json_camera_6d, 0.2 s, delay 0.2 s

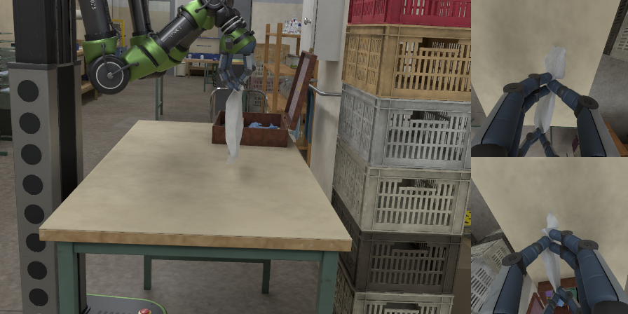R -3 -201 1423, -5 97 24, -98 -8 15, 0, tips 0 -7 147, 12 8 147, -12 5 147. L 11 -237 1564, -5 97 24, 100 5 -1, 0, tips 0 7 146, 12 -5 147, -12 -5 147. Base. Camera 1286, 5 -97 -25
{"right": {"position": [-0.003, -0.201, 1.423], "rotation": [-0.166, 0.231, -0.959, -0.985, -0.085, 0.150], "gripper": 0.000, "thumb": [0.000, -0.007, 0.147], "index": [0.012, 0.008, 0.147], "middle": [-0.012, 0.005, 0.147]}, "left": {"position": [0.011, -0.237, 1.564], "rotation": [0.019, -0.237, 0.971, 0.999, 0.053, -0.006], "gripper": 0.000, "thumb": [0.000, 0.007, 0.146], "index": [0.012, -0.005, 0.147], "middle": [-0.012, -0.005, 0.147]}, "base": [0.000, 0.000, 0.000]}

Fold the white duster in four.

{"right": {"position": [-0.003, -0.201, 1.423], "rotation": [-0.166, 0.231, -0.959, -0.985, -0.085, 0.150], "gripper": 0.000, "thumb": [0.000, 0.011, 0.138], "index": [0.012, -0.006, 0.141], "middle": [-0.012, -0.006, 0.142]}, "left": {"position": [0.011, -0.237, 1.564], "rotation": [0.019, -0.237, 0.971, 0.999, 0.053, -0.006], "gripper": 0.000, "thumb": [0.000, -0.008, 0.138], "index": [0.012, 0.007, 0.142], "middle": [-0.012, 0.007, 0.141]}, "base": [0.000, 0.000, 0.000]}
